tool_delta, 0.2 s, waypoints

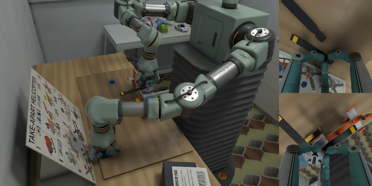R 35 563 869, -9 99 11, 72 -1 70, 18, tips 0 -21 132, 12 6 130, -14 10 131. L -126 674 535, -3 100 6, 99 4 -16, 14, tips 0 16 133, 11 -6 131, -14 -10 133. Base. Camera 686, 1 58 81, 100 -2 0

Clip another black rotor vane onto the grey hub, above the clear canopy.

R494511488499499500503t500501500i503503502m498500501 L506502484499499500486t500497498i500500500m502505497 B500500500
